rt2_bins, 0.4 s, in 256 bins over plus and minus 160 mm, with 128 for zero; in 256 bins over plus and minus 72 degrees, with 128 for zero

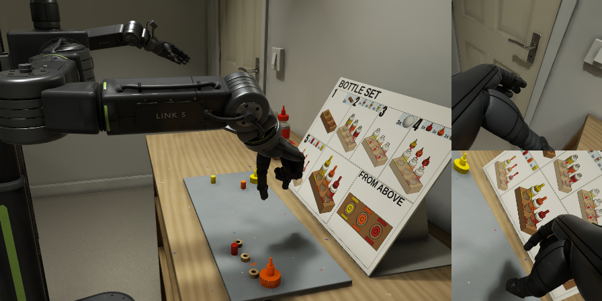R 364 -566 115, 1 0 -100, 97 26 1, 28, tips 13 11 105, 13 67 105, 6 36 62, -8 34 55, -18 33 50. L 522 330 254, 55 -57 -61, -72 -70 0, 81, tips 13 10 103, 18 -89 104, 3 -90 105, -11 -90 102, -24 -88 86. Base. Camera 3 -1088 406, 42 85 -33, 89 -45 0

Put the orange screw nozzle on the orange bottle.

0 86 70 114 128 129 127 165 128 128 128 128 128 128 128 128 128 128 128 128 128 128 128 128 128 128 128 128 128 0 128 128 128 128 128 128 128 128 128 128 128 128 128 128 128 128 128 128
